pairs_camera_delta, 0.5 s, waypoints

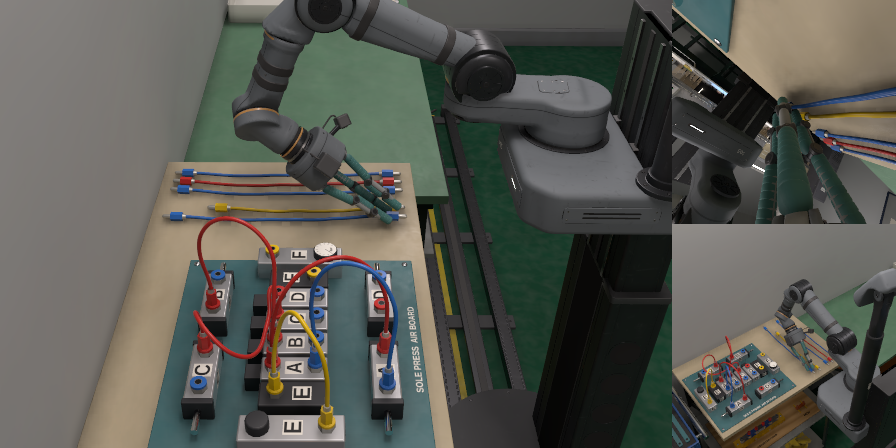R 95 -26 1439, 78 53 34, -63 61 48, 19. Base. Camera 853, 1 -81 -59

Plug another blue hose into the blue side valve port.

position x=-2 y=-20 z=-22 rotation rx=+0.0 ry=+0.0 rz=-0.1 grip=-18
